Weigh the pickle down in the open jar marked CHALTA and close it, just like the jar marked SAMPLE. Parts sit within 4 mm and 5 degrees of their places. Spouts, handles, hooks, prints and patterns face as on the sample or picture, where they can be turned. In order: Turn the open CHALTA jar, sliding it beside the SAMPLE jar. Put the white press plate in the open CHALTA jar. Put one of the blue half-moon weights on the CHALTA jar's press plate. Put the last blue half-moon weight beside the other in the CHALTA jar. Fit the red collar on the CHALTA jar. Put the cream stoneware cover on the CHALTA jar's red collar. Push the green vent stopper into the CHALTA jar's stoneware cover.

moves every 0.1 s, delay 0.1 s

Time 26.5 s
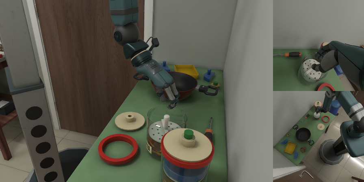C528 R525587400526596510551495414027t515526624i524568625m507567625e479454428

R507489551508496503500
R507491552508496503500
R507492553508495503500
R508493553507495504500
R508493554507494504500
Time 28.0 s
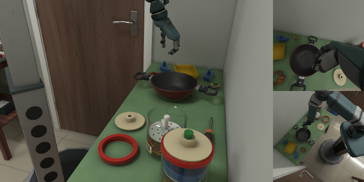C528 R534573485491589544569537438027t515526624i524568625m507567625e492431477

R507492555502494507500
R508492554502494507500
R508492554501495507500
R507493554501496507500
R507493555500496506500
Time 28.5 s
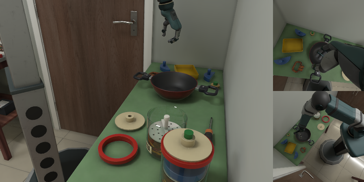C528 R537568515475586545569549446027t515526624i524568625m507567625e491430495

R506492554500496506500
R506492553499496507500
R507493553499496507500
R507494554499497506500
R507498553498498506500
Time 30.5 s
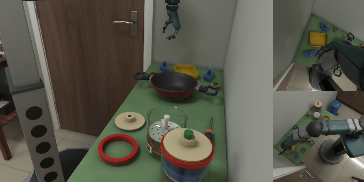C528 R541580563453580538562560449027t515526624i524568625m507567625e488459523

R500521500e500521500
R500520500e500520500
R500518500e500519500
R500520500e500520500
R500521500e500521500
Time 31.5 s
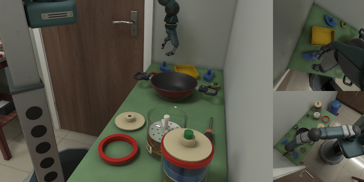C528 R541603563453580538562560449027t515526624i524568625m507567625e488482523

R500515500e500516500
R500510499e499512499
hold
R500501500
hold
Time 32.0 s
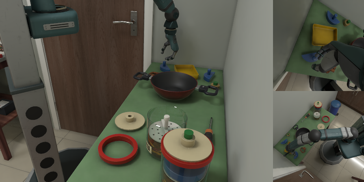C528 R541608563454580538562560449027t515526624i524568625m507567625e488489523

hold
hold
R500491500
R500484500
R500493500
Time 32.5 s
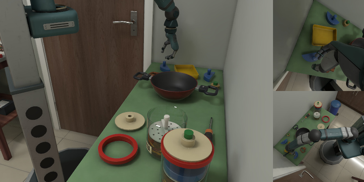C528 R541606563454580538562560449027t515526624i524568625m507567625e488488523

R501509500
R502520500
R500525500
R500523500
R500520500
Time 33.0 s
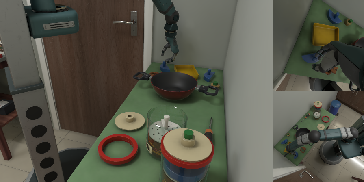C528 R541613563453580538562560449027t515526624i524568625m507567625e489493523

R500517500
R500515500
R500509500
R500503500
hold
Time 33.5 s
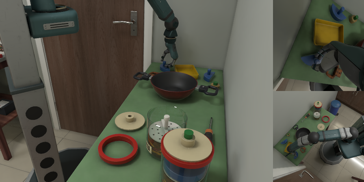C528 R541620563453580538562560449027t515526624i524568625m507567625e490500524

Rm500501500
Rt500506500i500494500m500496500
Rt500510500i500489500
Rt501500500i500492500
Rt500498500i500494500m500501500
Rt501506498i499500499m500498499
Rt501513497i499498499m500497499
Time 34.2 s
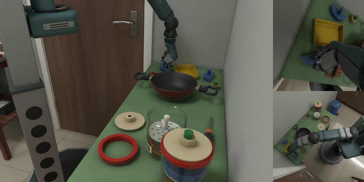C528 R541621563453580538562560449020t515527625i524560626m507564625e490500524

Rt501512497i499499499
Rt500509498
Rt500509498i499497499m500496499
Rt500511498m500495499
Rm500495498
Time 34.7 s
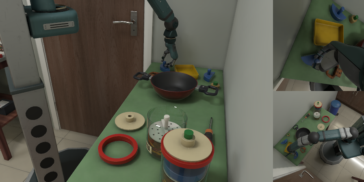C528 R541621563454580538562560449019t515529624i524561625m507565625e490500524

R500499500t500511497i500496499
R500494500
R500489500500499500500t500511497m499494498
R499489499500494500500i499495498
R496492498500487500500i498494498
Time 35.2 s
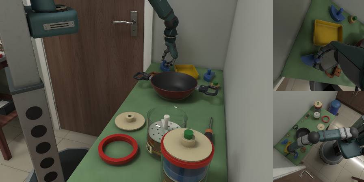C528 R541618563453580538562560450016t515532624i525562626m507564625e489498524

R494495497501481498500t501506499m500496499
R492497496502476496500
R490499496502473495500t501508498i499493498m500495498
R491499497501473495500t501510497i499492498
R493499498501474495500
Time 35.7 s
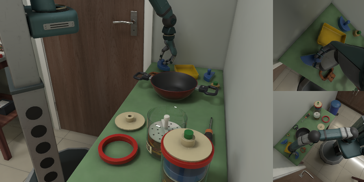C528 R537616561446582520579557478015t515532624i524562626m506563625e488492524

R495498499501473494500m500495498
R496498500500473494500i498492497
R498499502500474494500
R499499503499474493500
R498499502499475493500
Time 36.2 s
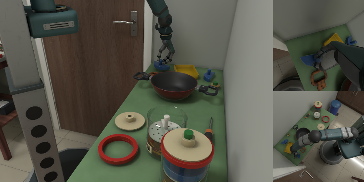C528 R535616559452588494585548520014t515533624i524562626m506563625e487489524

R498499502499480494500
R498499501499486496500
R500499501499492498500
hold
R500500500
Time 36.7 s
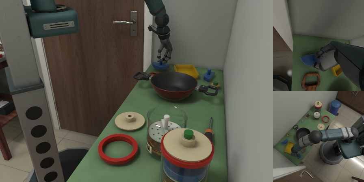C528 R535616560465591479578541547014t515533624i524562625m506563625e486487526

hold
R499500500
R499504500499499502500
R499508500498498503500
R499509500498498503500
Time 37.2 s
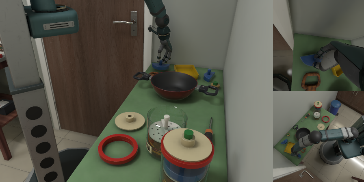C528 R535617560464590477577543548014t515533624i524562625m506563625e486488526

R500507500
R500504500
hold
hold
R500501500t500507498i499494498m500496498
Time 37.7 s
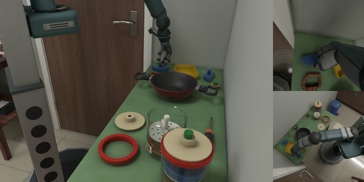C528 R535620560462589475575545548014t515533624i524562625m506563625e487492526

Rt500502499i500498499m500499499
R499500500t500499500i500501500m500501500
Rt500497500i500504500m500504500
R500499500t500495500i500505500m500505500
Rt500496500m500504500
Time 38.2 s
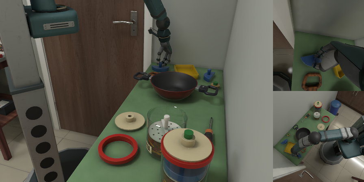C528 R534620559462589476575545548019t515531624i524564625m506565624e487492526

Rt500497500i500503500m500501501
Rt500498500m500500501
Rm501500501
Rt500498500
hold
R500499500502504497500m500501500
R499499499505508494500
R499499498507510492500
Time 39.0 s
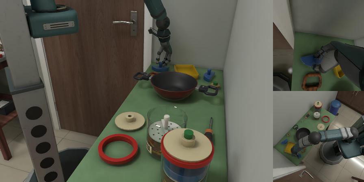C528 R535620560463590478577543547027t515526624i524568625m507568625e487491526

R499499497509511491500
R499498498509512491500
R498499498510511491500
R499499498510511491500
R498499497511511492500
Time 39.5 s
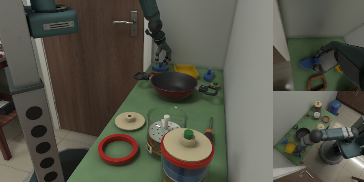C528 R535619559476597500591522535028t515525624i524568625m506569625e486485525

R498499497510510493500
R498500498508508494500
R499500499505504497500
hold
hold
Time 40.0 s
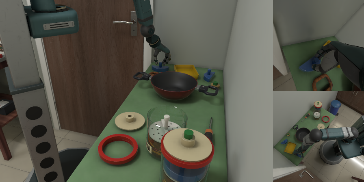C528 R534619559489598519597507523028t515525624i524568625m506569625e486484524

R500500500500500500500t501505501i500494500m500494500
Rt501501501i500498500m500499500
Rt501506499i499497499m500497499
Rt500505500i500494500m500495500
Ri500495500m500495500
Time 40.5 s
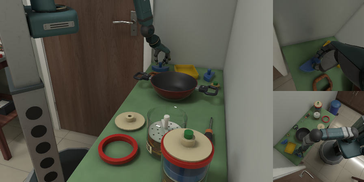C528 R534619559489598519597507522021t515529624i524565625m506566625e486484524

Rm500496500
Rt500501500i500499500m500499500
Rt501507498i499497499m500497499
Rt501513496i499494498m500495498
Rt501515495i498492497m500493497
hold
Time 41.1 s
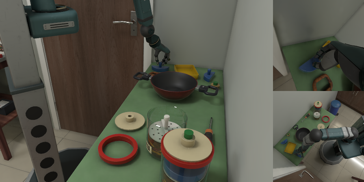C528 R534619559489598519597507522012t515533624i524561625m507561625e486484524

Rt501514495i499492497m499492497
hold
hold
R500489499
R500477495
R499468484499501500500
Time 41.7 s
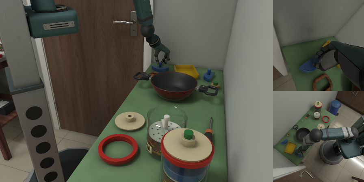C528 R534618559489598519597507522011t515534624i524560625m506560625e486483523

R497464471498503500500
R496468460498505500500
R495476453498507500500
R494483449498508501500
R495487447498508501500
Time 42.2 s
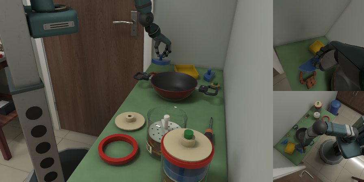C528 R533601542490598517599507515011t515534624i524560625m506560625e483466513

R495489446498509501500
R495490446498509501500
R495490446498509501500
R495490446498510501500
R495490445498510501500
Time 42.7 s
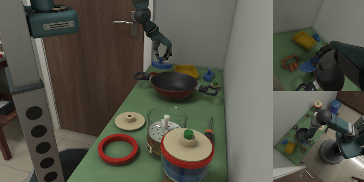C528 R530595514492598516600509498011t515534624i524560625m506560625e482457497

R495490445498511501500
R495490445498511500500
R494490445498511501500
R494490445498511501500
R495490445498511501500
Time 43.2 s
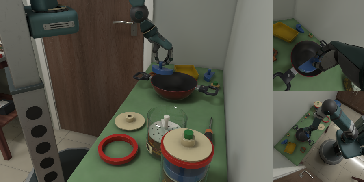C528 R528590485494599515597510478011t515534624i524560625m506560625e478451481

R495490445499511501500
R494490444499511501500
R494490444499511501500
R494489445499511501500
R494489444499510502500
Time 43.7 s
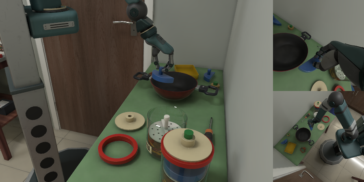C528 R525585456495599514590511457011t515534624i524560625m506560625e472447466

R494490444499510502500
R494490445499510501500
R493490445499509501500
R493489445499508502500
R493489445499508501500
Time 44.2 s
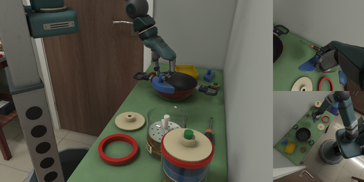C528 R523580427495599513580512441011t515534624i524560625m506560625e465446454

R493491445499508501500
R493493446499508501500
R493500449499507501500
R494508455499505501500
R496514472
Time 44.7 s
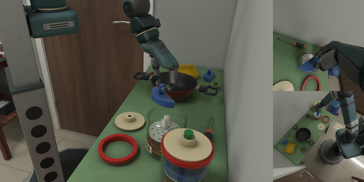C528 R520576399494599513570513430011t515534624i524560625m506560625e462449443

R498515488500501501500
R498509497
hold
R499500500
hold
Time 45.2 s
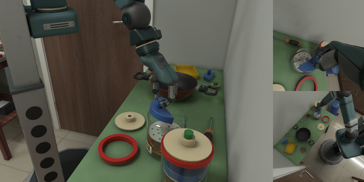C528 R519582391493599513568515428011t515534624i524560625m506560625e463455438

hold
hold
R500502500497498499500
R501505501496496498500
R500507501
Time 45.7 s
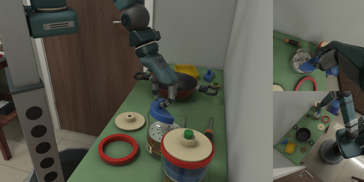C528 R519583391494599510569512429011t515534624i524560625m506560625e463455438

R500507500499499500500
R500505500
R500503501
R501502501
R500502500500501499500
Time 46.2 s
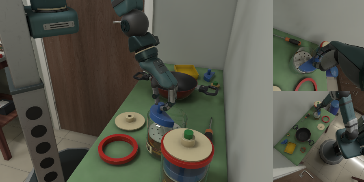C528 R520586391494599509571511430011t515534624i524560625m506560625e465457437

R498502500501504497500
R496502501502508495500
R495502501502509494500
R495502501502509494500
R496503501502510494500
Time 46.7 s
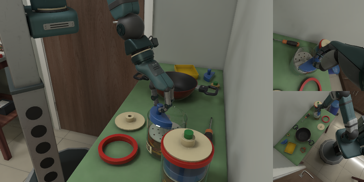C528 R519588391502599511563507422011t515534624i524560625m506560625e465457436

R496503501502510493500
R495503502502509493500
R496503501502508494500
R497502501501505496500
hold
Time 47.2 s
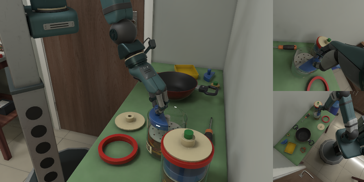C528 R517590392516598514549504413011t515534624i524560625m506560625e464458435

hold
hold
R500505500
R501511500
R501513500
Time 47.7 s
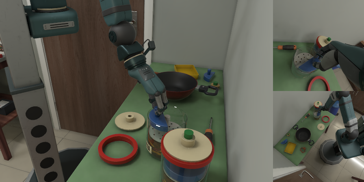C528 R517591392517598513549504413011t515534624i524560625m506560625e465459434

R501512500
R500511500500501499500
R500508500
R500507500500500500500
R500506500
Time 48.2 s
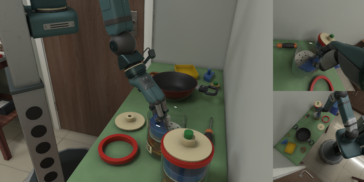C528 R517598392517598513548503412011t515534624i524560625m506560625e467464432

R501506500
R501505500
hold
R500500501
hold
hold
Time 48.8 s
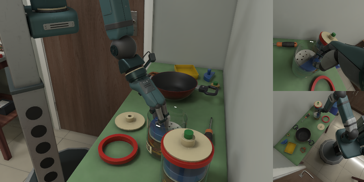C528 R518600392517598513549503413011t515534624i524560625m506560625e468467431

R500500500t501511497i498494499m500495498
Rt500504499i499498499m500498499
R500499500t500499500i500501500m500501500
R500494500t500499500m500502500
R500488500i500501500
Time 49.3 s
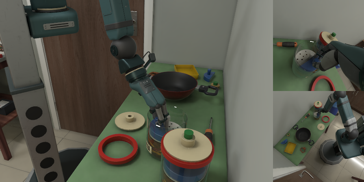C528 R518600392517598514549504413014t515532624i524561625m506561625e468466431

R500485501
R499487501i500501500m500501500
R500492500t500499500i500501500
R500498500i500501500
hold
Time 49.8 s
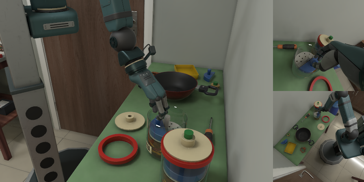C528 R518594392517598513549503413015t515532624i524562625m506563625e466462433

Rt500499500i500501500
R500498500t500495500i500505500m500505500
R500489500
R501480502
R507475513500498499500
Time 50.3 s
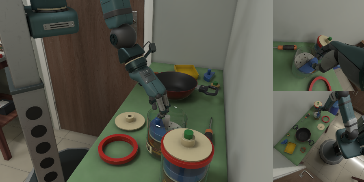C528 R518591392517598513549503413024t515527624i524567625m506567625e466460434

R515475525500495498500
R522486536500493498500
R526499544500492498500
R529506547501491498500
R529509548501491498500
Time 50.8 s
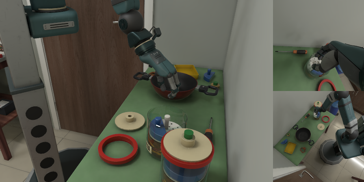C528 R527584409519597515558502419026t515527624i524567625m506568625e467453444

R529509548501491497500
R529509548501491497500
R529509548501491497500
R528509549501491497500
R529508549501491497500
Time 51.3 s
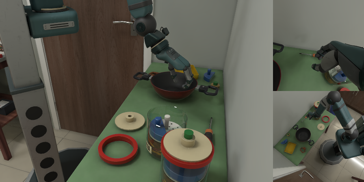C528 R542589435520596520571500430026t515527624i524567625m506568625e477458454

R529509548501491497500
R528509548501491498500
R528509548502492498500
R528508548502492497500
R528508548502492497500
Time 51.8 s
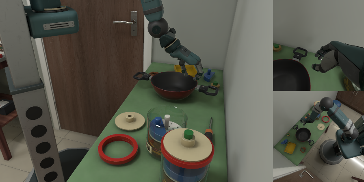C528 R559594463521594527583498444026t515527624i524567625m506568625e488466469

R528509547502493498500
R528509547502493498500
R528508547502493497500
R527508547502493497500
R527509547502494498500
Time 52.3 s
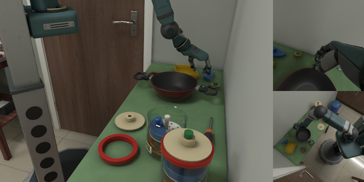C528 R572599487520593532589496454026t515527624i524567625m506568625e493473480

R527509547502494498500
R528508547502494498500
R528508547503495498500
R527509547503495498500
R527510546502495498500
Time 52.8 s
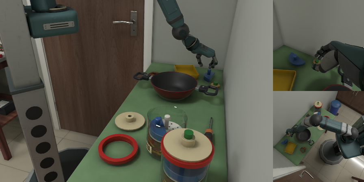C528 R587603513519591538593495464026t515527624i524567625m506568625e497486492

R526514544502496498500
R524519540503497498500
R517524528502498498500
R509526514
R503523505501500499500
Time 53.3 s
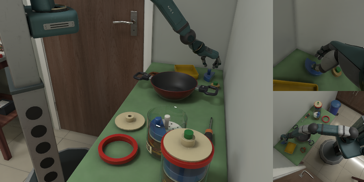C528 R599613533518589542595494471026t515527624i524567625m506568625e498507502

R501518500
R500510499
R500503499
hold
hold
Rt500509500i500490500m500490500
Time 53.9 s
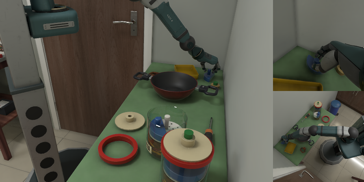C528 R599620534519588543595494471026t515527624i524567625m506568625e498517502

Rt500503500i499499500m500498500
Rt500503500i500497500m500496500
Ri500499500m500499500
Rt501506499i500495499m500495499
Rt501511497i499492498m500493497
